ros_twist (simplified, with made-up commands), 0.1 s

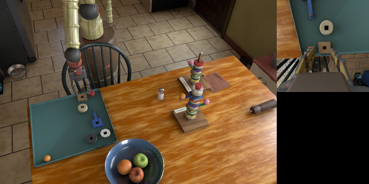R 399 -313 71, 0 1 -100, -36 -93 -1, 61. Base. Camera 1381 -679 1130, -53 43 -73, 63 78 1

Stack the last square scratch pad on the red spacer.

twist: {linear: {x: 0.000, y: -0.006, z: 0.002}, angular: {x: 0.00, y: 0.00, z: 0.00}}
gripper: {position: 0.061}
cmd_vel: {linear: {x: 0.000, y: 0.000}, angular: {z: 0.00}}
